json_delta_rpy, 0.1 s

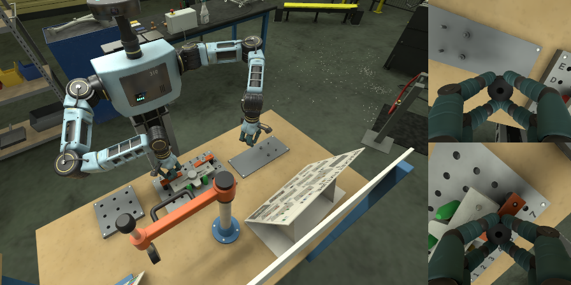R 387 -80 105, 0 0 -100, -79 -61 0, 1, tips 21 -7 127, 19 10 129, -19 7 128, -19 -9 128. L 458 288 136, 1 0 -100, 32 -95 0, 8, tips 20 12 129, 19 -12 129, -19 -2 126, -19 5 126. Base. Camera 939 -170 862, -58 33 -74, 54 84 -5

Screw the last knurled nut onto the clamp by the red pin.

{"right": {"position": {"x": -0.5, "y": -0.2, "z": -0.1}, "rotation": {"roll": 0.0, "pitch": 0.1, "yaw": -12.0}, "grip": 0.00}, "left": {"position": {"x": -2.5, "y": -7.4, "z": 1.3}, "rotation": {"roll": 0.2, "pitch": -0.1, "yaw": 7.7}, "grip": 0.00}}
